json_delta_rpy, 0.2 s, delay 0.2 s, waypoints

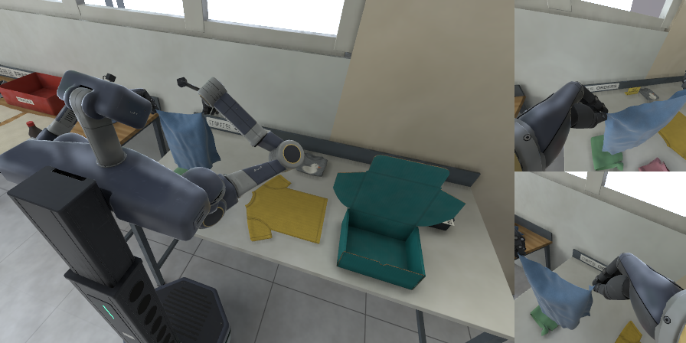R 479 -17 418, 17 40 -90, 96 14 24, 0, tips 15 43 125, 22 50 126, 4 48 126, -12 47 121, -28 49 110. L 480 231 369, 10 -71 -69, -99 0 -13, 0, tips 15 -42 125, 22 -51 126, 4 -50 126, -12 -47 122, -28 -49 109. Base. Camera -334 -491 923, 72 22 -66, 33 -94 4

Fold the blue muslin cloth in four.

{"right": {"position": {"x": -0.4, "y": -0.2, "z": 0.1}, "rotation": {"roll": 0.1, "pitch": -0.1, "yaw": 1.0}, "thumb": {"thumb_x": 1.3, "thumb_y": 8.9, "thumb_z": -3.2}, "index": {"index_x": -1.1, "index_y": -5.7, "index_z": -1.9}, "middle": {"middle_x": -0.2, "middle_y": -2.7, "middle_z": -2.3}, "ring": {"ring_x": -0.4, "ring_y": 0.6, "ring_z": 0.3}, "little": {"little_x": 0.0, "little_y": 0.7, "little_z": -0.1}}, "left": {"rotation": {"roll": -0.3, "pitch": -0.1, "yaw": -0.1}, "grip": 0.01, "thumb": {"thumb_x": 1.0, "thumb_y": -11.9, "thumb_z": -4.1}, "index": {"index_x": -1.5, "index_y": 8.3, "index_z": -3.1}, "middle": {"middle_x": -0.6, "middle_y": 1.6, "middle_z": -0.1}, "ring": {"ring_x": -0.3, "ring_y": -0.8, "ring_z": -0.2}, "little": {"little_x": 0.1, "little_y": -0.1, "little_z": 0.0}}, "base": {"forward": 0.3, "left": -0.7, "turn_left": 0.0}}
